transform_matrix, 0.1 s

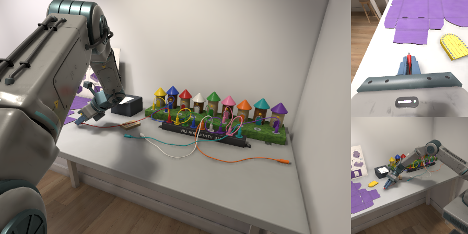R 659 352 878, 1 77 -64, 100 -2 0, 10. Base. Camera -2 -196 1228, 90 19 -38, 22 -98 3
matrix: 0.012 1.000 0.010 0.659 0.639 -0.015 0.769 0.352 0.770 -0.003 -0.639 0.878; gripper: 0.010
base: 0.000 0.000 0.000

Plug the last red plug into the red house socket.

matrix: -0.037 0.999 -0.031 0.662 0.713 0.048 0.700 0.329 0.701 0.004 -0.714 0.927; gripper: 0.000
